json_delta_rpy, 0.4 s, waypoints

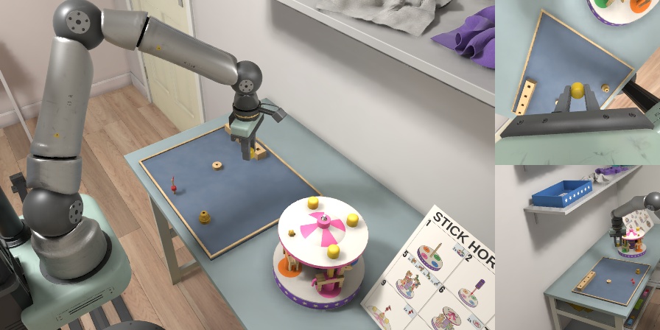R 522 -22 984, 1 1 -100, -83 -56 -1, 24. Camera 55 -749 1708, 40 63 -67, 83 -56 -3

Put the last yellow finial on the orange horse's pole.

{"arm": {"position": {"x": -32.6, "y": -146.7, "z": -4.1}, "rotation": {"roll": -0.6, "pitch": -0.2, "yaw": 15.1}, "grip": 0.01}}
